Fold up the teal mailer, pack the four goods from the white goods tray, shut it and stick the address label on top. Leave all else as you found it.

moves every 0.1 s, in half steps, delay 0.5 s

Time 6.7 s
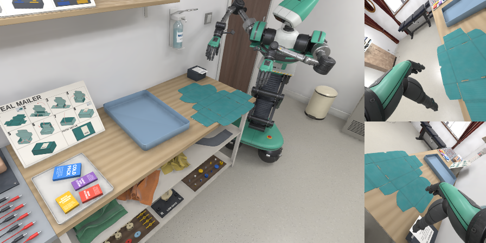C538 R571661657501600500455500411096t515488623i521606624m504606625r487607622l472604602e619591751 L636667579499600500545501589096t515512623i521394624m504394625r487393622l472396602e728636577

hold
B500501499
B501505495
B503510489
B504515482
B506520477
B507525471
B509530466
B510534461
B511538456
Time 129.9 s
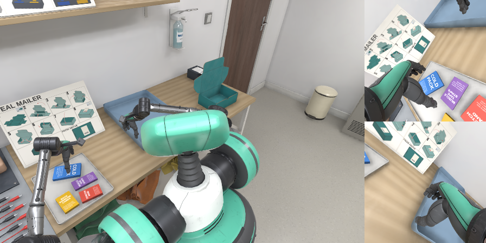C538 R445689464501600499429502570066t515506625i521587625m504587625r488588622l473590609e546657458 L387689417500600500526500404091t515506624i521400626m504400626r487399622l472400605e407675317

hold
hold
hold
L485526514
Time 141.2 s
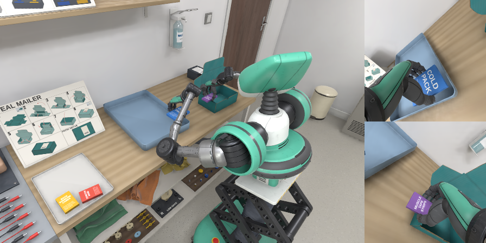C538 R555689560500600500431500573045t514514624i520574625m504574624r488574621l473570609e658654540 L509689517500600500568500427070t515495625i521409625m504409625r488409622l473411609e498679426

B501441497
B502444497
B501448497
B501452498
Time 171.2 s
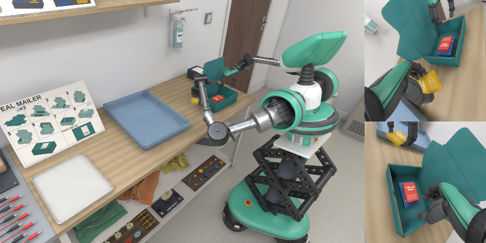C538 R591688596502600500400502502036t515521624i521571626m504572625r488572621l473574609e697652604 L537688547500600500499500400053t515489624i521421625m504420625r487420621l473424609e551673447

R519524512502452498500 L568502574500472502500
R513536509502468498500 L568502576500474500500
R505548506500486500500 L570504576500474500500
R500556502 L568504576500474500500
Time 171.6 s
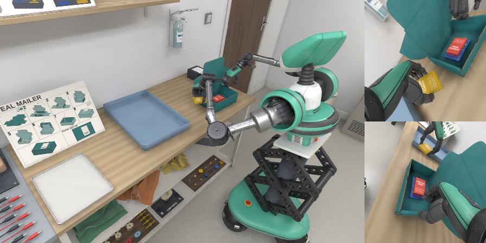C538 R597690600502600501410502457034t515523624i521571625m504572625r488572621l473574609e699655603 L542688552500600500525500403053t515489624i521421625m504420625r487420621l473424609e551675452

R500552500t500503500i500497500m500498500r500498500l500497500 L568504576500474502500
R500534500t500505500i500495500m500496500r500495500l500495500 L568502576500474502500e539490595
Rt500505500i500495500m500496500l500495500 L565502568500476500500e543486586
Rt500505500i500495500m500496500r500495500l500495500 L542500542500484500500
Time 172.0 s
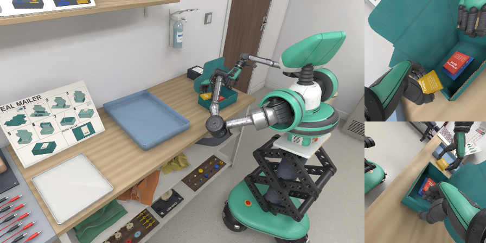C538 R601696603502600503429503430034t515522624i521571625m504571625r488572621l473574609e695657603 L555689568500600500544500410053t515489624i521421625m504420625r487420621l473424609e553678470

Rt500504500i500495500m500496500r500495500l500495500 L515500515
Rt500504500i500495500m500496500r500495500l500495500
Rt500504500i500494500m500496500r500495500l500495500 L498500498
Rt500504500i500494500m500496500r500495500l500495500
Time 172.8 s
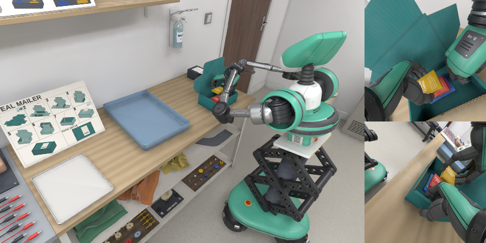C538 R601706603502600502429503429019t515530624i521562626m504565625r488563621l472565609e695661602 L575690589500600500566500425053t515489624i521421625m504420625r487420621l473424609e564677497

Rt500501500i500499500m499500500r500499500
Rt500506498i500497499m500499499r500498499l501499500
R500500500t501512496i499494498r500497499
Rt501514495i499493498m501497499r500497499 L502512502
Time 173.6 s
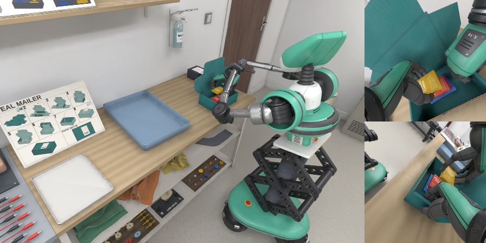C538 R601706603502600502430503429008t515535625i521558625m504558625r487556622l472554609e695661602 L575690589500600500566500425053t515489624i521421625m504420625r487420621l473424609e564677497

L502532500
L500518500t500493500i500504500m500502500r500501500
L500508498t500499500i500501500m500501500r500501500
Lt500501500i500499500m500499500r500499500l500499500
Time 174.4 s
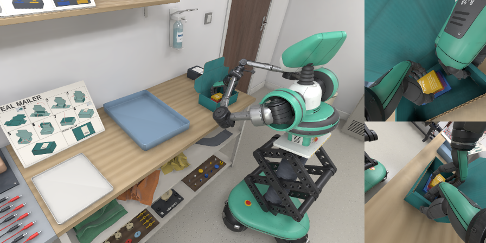C538 R601706603502600502430503429006t515536624i521557625m504557625r488555622l473555609e695661602 L576703590500600500566500425054t515490624i521421625m504420625r487420621l473424609e566683494

Lt500504500
hold
Ll500497499
L500476500
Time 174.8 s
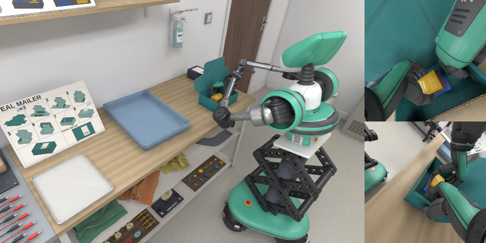C538 R601706603502600502430503429006t515536624i521557625m504557625r488555622l473555609e695661602 L576703590500600500566500425058t515492625i521419625m504418625r487418621l473423609e566683494

L500436500
L500404496504504502500t500494500i500506500m500506500r500506500l500505500e486460517
L501392490507512505500t500489500i500512500m500511500r500512500l500510500e479456508
Ri500495498r500496498 L501390486511518507500t500488500i500512500m500512500r500512500l500510500
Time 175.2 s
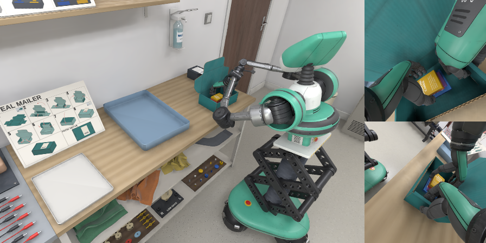C538 R601706603502600502430503429006t515536624i521557625m504557625r488555622l473555609e695661602 L576703590500600500566500425070t515496625i521411625m504411625r487411621l473411609e566683494

L500388484513522509500t500489500i500512500m500512500r500512500
L497388486513518511500t500490500i500505500m500505500r500505500l499506499
L494388497511508509500t500498500i500505500m500505500r500504500l499503500
L493388509509496507500t500497500r500502500l500503500
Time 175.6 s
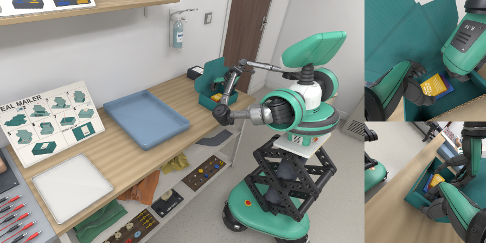C538 R601706603502600502430503429006t515536624i521557625m504557625r488555622l473555609e695661602 L576692590500600501566501425068t515495625i521412625m504412625r487412621l473412609e564678496

L492388519507484505500m500501500l500501500
L487394527507480505500t500493499i500504500m500502500e512418543
L479406536507482505500t500499500i500501500m500501500e507404529
L465428550504486504500i500499500e503400514
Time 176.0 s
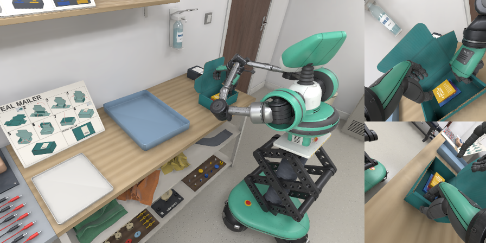C538 R601706603502600502430503429006t515536624i521557625m504557625r487555622l473555609e695661602 L575669587494599510555512417040t515481625i521427625m504426625r487426621l473423609e560670497

L448454567504492502500t500502500e509412511
L450478561e513444513
L471494535e507478505
L493500511502500502500
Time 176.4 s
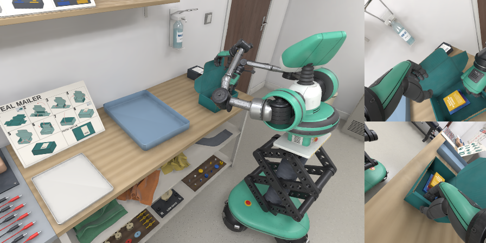C538 R601706603502600502430503429006t515536624i521557625m504557625r487555622l473555609e695661602 L573647590489598514560518422034t515478624i521429625m504428625r487428621l473426609e562657505

hold
L500500498
L500512498
L500532500498500498500
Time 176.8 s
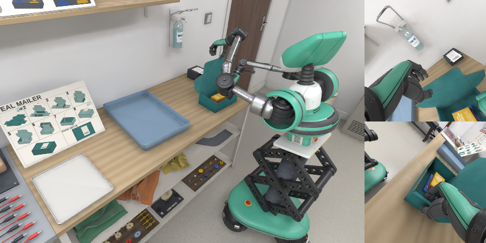C538 R601706603502600502430503429006t515536624i521557625m504557625r487555622l473555609e695661602 L564636602486598515565521427034t515478624i521429625m504429625r487428621l473426609e564639508

L498546500
L498552500
L500538498t500495500i500505500m500505500r500505500l500505500
L502520498
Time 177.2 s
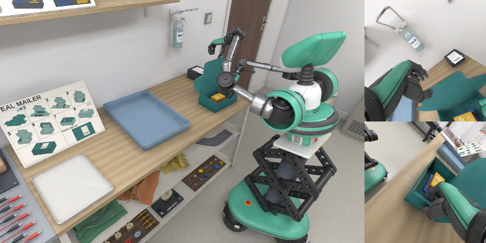C538 R601706603502600502430503429006t515536624i521557625m504557625r487555622l473555609e695661602 L563636603485598516565522427034t515478624i521429625m504429625r487428621l473426609e564638508

Li500505500m500505500l500505500
Lt500496500i500505500m500505500r500505500l500505500
L500498500i500505500m500505500l500505500
Lt500496500i500505500m500505500r500505500l500505500
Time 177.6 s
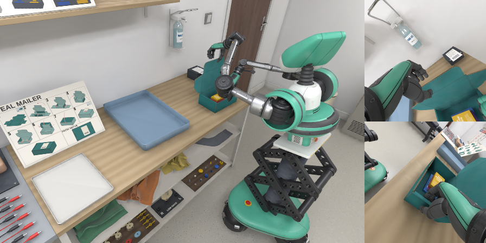C538 R601706603502600502430503429006t515536624i521557625m504557625r487555622l473555609e695661602 L563644604486598515565521427034t515478624i521429625m504429625r487428621l473426609e563643507

Lt499496500i500505500m500505500r500505500l500505500
Lt499496500i500505500m500505500r500505500l500505500
Lt500496500i500506500m500505500r500505500l500506500
Rt500512496i500496499r501495498 Lt500496500i500506500m500505500r500505500l500506500
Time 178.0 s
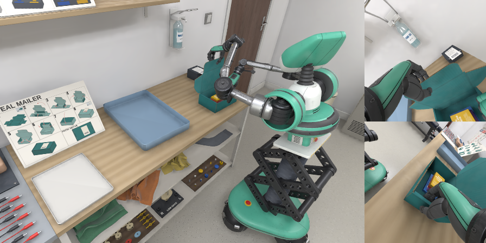C538 R601706603502600502430503429006t515536624i521557625m504557625r487555622l473555609e695661602 L563646603486598515565521427023t515473624i521434625m504435625r487434621l473432609e562645506

Lt500496500i500506500m500506500r500505500l500506500
Lt500496500i500505500m500505500r500505500l500505500
Lt500496500r500504500
Lt500499500r500504500l500502500
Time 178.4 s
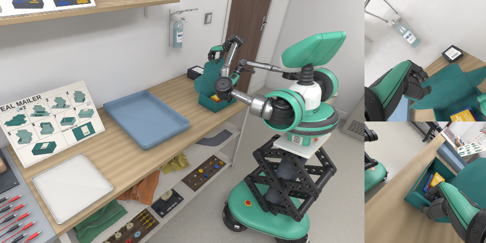C538 R601706603502600502430503429006t515536624i521557625m504557625r487555622l473555609e695661602 L563646603486598515565520427012t515468624i521441626m504441625r487440621l473438609e562645506

Lt501489496i499507497m501504498r500506500l500505500
Lt503477490i498513494m501506496r501503499
Lt504469485i498516492m501508495r501505498l501503499
Lm500507496r501505497l502503499
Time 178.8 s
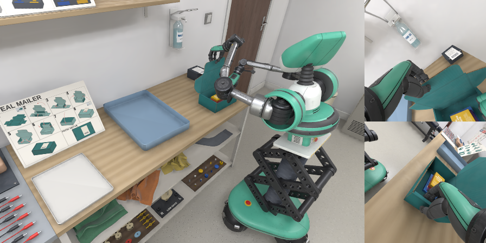C538 R601706603502600502430503429006t515536624i521557625m504557625r487555622l473555609e695661602 L563646603486598515565520427002t515464624i521447626m504447626r487446622l472445609e562645506

Lr501504498
Lr501505498l501503499
Lr501504498
hold
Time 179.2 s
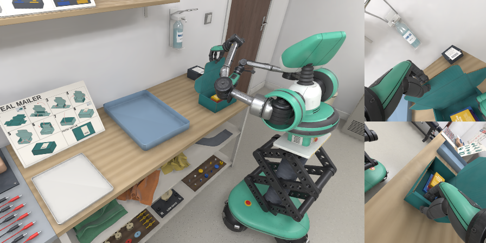C538 R601706603502600502430503429006t515536624i521557625m504557625r487555622l473555609e695661602 L563646603486598515565520427000t515463624i520450625m504450625r487450622l472449610e562645506

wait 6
L505500493509498505500
L516502482522498518500
L522504476531500527500
L518508480533500529500m501506498r501505498l502503499
L509512489533498529500
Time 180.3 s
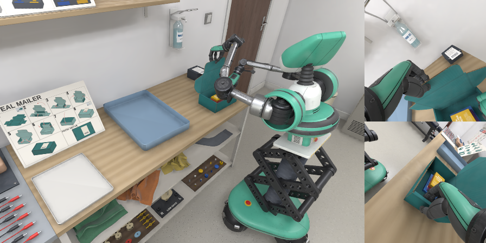C538 R601706603502600502430503429006t515536624i521557625m504557625r487555622l473555609e695661602 L563646603486598515565520427000t515463624i523451625m503450625r488450622l472449610e562645506

L500516500535498529500e483526468
L496524504535498529500
L496532504535498529500i496515493m501506496r501506497l502506498
L498542502533498529500
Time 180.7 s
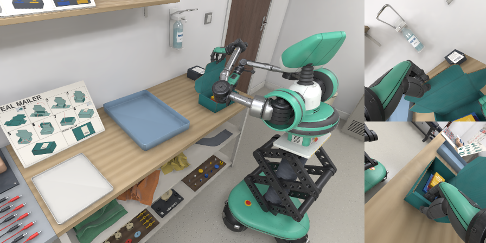C538 R601706603502600502430503429006t515536624i521557625m504557625r487555622l473555609e695661602 L565646601476593527561536430000t516463624i523451625m503450625r488450622l472449610e559649502

L498548502533500527500
L498552502531500525500
L498554500528498523500e503538486
L500552500524498518500t501485495i498508497m500504499r500503499l501501499e505530489
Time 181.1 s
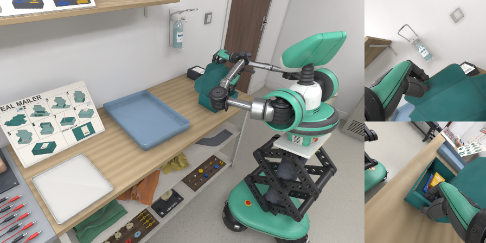C538 R601706603502600502430503429006t515536624i521557625m504557625r487555622l473555609e695661602 L566647600457577548551564442000t516462624i523450625m504449626r488449623l473446611e555654495

L502546500515500511500t500499500i500501500m500500501r500499500l500498501
L502540498t500501500i500499500m500499500r500498500l500496501
L504538496498500498500t500501499i501497500m500498499r500497500l499496501
L504536496493498495500t500501499i501495501m500498499r500497500l500496500
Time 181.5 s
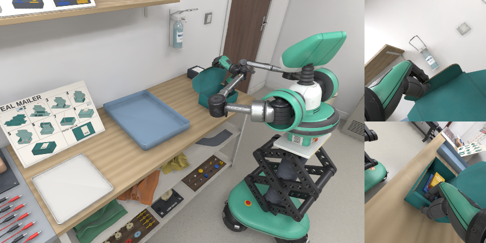C538 R601706603502600502430503429006t515536624i521557625m504557625r487555622l473555609e695661602 L565653601444554563535584459000t516461624i522450625m504449625r488449622l473449610e554663490

L502534496489498489500t500501499i500498499m500498499r500497500l500496500
L502534496487500487500t500504499i500493500m500495499r500494500l500492500
L504536496485500485500t500510500i500488499m500489500r500487500l500486500
Rt501511497r501495497 L504536496483498486500t500516500i499484498m500488499r500483500l499484499
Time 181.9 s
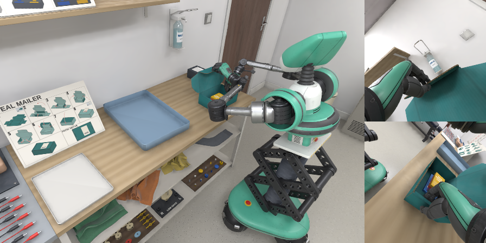C538 R601706603502600502430503429006t515536624i521557625m504557625r487555622l473555609e695661602 L566660600439540568527592470001t515464624i522448626m504448626r488448622l473449610e554667488

L504532496483498488500t500518500i499481497m501485498r500482500l500482499e500498502
L502524496487500489500t500510500i499488499m501485497r500488500
L500516498t500502501i499495501m501489498l500492500
L500508500496500496500i500501501m500494499l500497500
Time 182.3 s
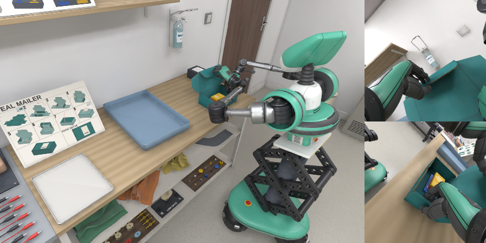C538 R601706603502600502430503429006t515536624i521557625m504557625r487555622l473555609e695661602 L567666599442547566531588465012t515468624i522442626m504441626r488444622l473443610e555670487

Li500504501m499503501
Li500506501m499507502
hold
Li500507500m500504501
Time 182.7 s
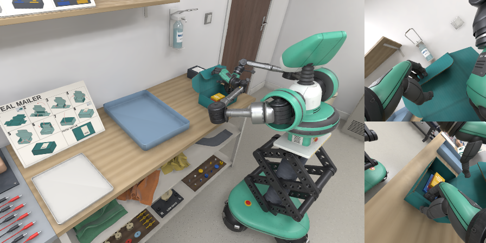C538 R601706603502600502430503429006t515536624i521557625m504557625r488555621l473555609e695661602 L569673598446558561539581457049t515485624i521422624m504420624r488424622l472423609e555670487

Li500506499m500503500
Lm500503500
L498502502
Rt501512496i499495498r500496498 L496472502496498498500
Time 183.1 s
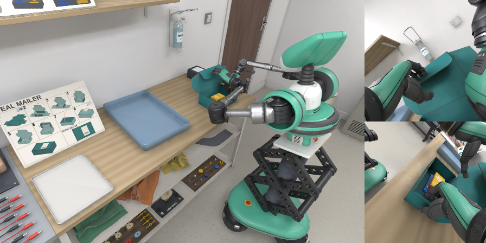C538 R601706603502600502430503429006t515536625i521557625m504557625r488555621l473555609e695661602 L569673597447559560540580456050t515484625i521419626m504419624r488422622l472420609e555670487

Rt501510497i499496499m500498499r500497498 L494432503493500495500t500498499i500504499m500502500r500502500
Rt500504499i500498500m500499500r500499499 L491414491495504488500t500495499i500504500m500505500r500505500l500504500e483460494
Rt500499500i501500500m500501500r501500500 L483424472498510482500i500499500r500505500e473462467
Ri501501500m500501500r501501500l500501500 L468450441503522470500t500498500i500500501m500501500r500504500l500505500e461478407
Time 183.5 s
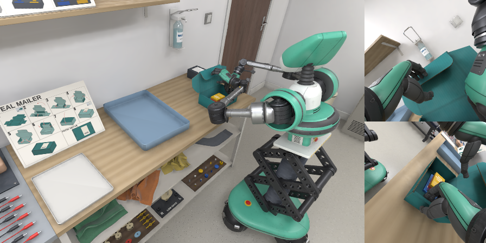C538 R601706603502600502430503429006t515536625i521557625m504557625r488555621l473555609e695661602 L569673597447560560540580455046t515484625i521423626m504422625r488422622l472420609e555670487

R500496500t500498500i500502500m500502500r500502500l500503500 L453480412508534457500t501490498i500505499m500501499l500503500e459490345
R504468498t500498500i500503500m500503500r500502500l500504500 L444498397511538451500t500498500i500502500m500501500e473486310
R508432495t500495500i500504500m500505500r500505500l500506500 L440506397511538449500t500494499i500503499m500503500e495472306
R516414502496504498500t500491500i500509500m500509500r500511500l500512500 L437510410511534445500t499504501i500498501m500500501e515462328
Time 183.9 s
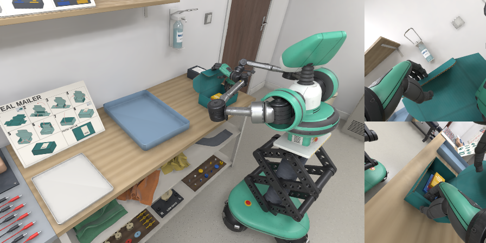C538 R601706603502600502430503429006t515536625i521557626m504557625r487555621l473555609e695661602 L568663597450563559542577453040t515482624i521428625m504425625r488424622l472421609e553666487

R521426510489512495500t500489500i500510500m500511500l499514500 L432518424510530443500m500500501e525456363
R522452518485518493500r500510500l500511500 L434518446511520451500e523462409
R520476518483520494500l500506500 L443516467508512461500e515474448
R520486520481522494500 L452518481505508467500e508480475
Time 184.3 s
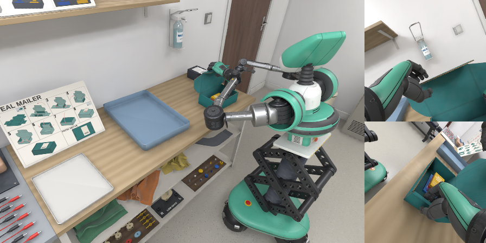C538 R601704603502600502429503429011t515534625i521560626m504559625r488557621l473557609e695660602 L561657582481570569551567446030t516474623i521431625m504428625r488428622l472426609e546662460

R520490520481522494500 L456518482505506467500m500500499
R520492518483522494500 L458516482505506469500
R520490516485520493500 L460514484503506472500
R520492516485520493500 L460514486503504474500
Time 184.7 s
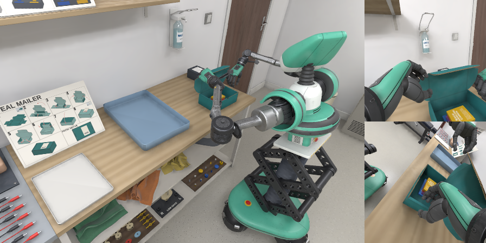C538 R605689605505600496425501434032t515524625i522570626m504570625r488568621l472571609e698655603 L549659566521564574561551439034t515478624i521429626m504428626r488428622l472426609e550654432

R518494516485520493500 L463516490503504474500e502528502
R518494516483520494500 L463516490503506472500e501538510
R527488526479528492500 L458522502504512463500e497554530
R538484535471538491500 L450528519503520453500
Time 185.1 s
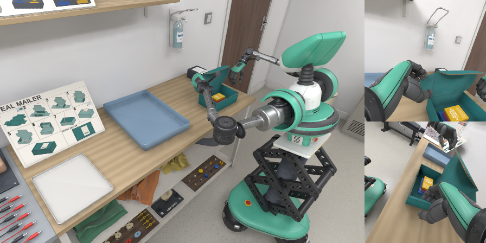C538 R609687608507598483415497447034t515522625i522571626m504571625r488572621l473574609e701655604 L541663562539554575568538437034t515478624i521429626m504428625r488428622l472426609e551651428

R538484540465544491500 L455532549503526449500
R534486541463546492500 L467530572501530452500
R524488540463546496500e538500494 L486520560499524468500
R516488539464546502500e538500494 L497508526
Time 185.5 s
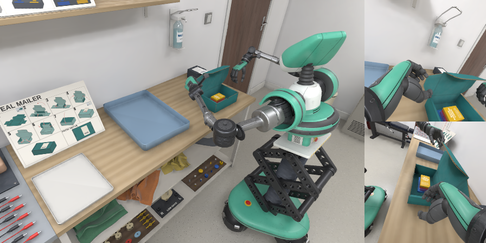C538 R613685611509595471408496460034t515522625i522571626m504571625r488572621l473574609e704655603 L533665560551544574572526435034t515478624i521429626m504428625r488428622l472426609e551655428

R507488535463546508500
R499488532465548511500 L500498496
R493492533465548513500
R491494535465546513500
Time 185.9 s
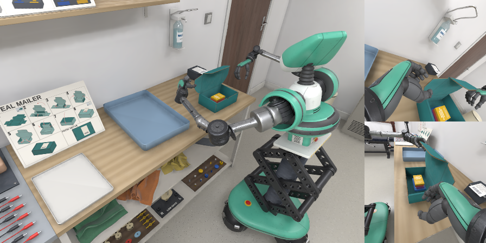C538 R620681618502585448401496489034t515522625i522571626m504572625r488572621l473574609e711655603 L524670568574521563564504423034t515478624i521429626m504428625r488428622l472426609e549669448

R491494535465546513500
R489494531465548513500
R481492528465546515500
R466492523468540517500
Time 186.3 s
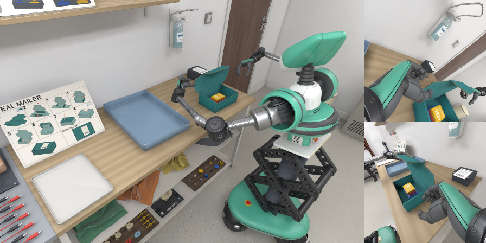C538 R621678625479568430403494524034t515522625i522571626m504572625r488572621l473574609e719657601 L524671571579517559560500420034t515478624i521429626m504428625r488428622l472426609e549670454

R439490516470532521500e484532498
R418488508474526523500e458552500
R436490502484516518500
R470494501493506509500
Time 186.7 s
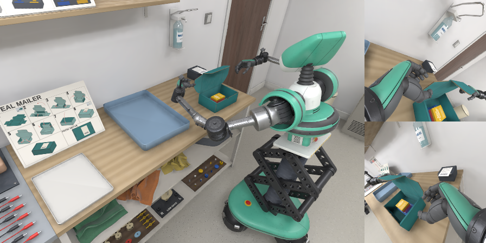C538 R617676632449546428417496556034t515522625i522571626m504572625r488572621l473574609e726659598 L524672572578518560560500420034t515478624i521429626m504428625r488428622l472426609e549670454

hold
hold
R502500498
hold
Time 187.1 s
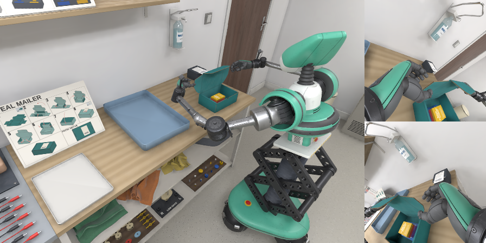C538 R605673636427522435433500574034t515522625i522571626m504572625r488572621l473574609e723666598 L524671571578518560561500420034t515478624i521429626m504428625r488428622l472426609e549670454

R493500493t500503500i499498500r500498500l500498500 L507500505i500502499r500502500l500502500
R476498478500502500500t500507499i499496499m500498500 L526498518500498500500t501495499i500504499m500501500
R460498466500504500500t500502500i500499500 L543500530500496500500t500499500i500502500l500501500
R456500460500504500500 L548500536500496500500t500497500l500501500
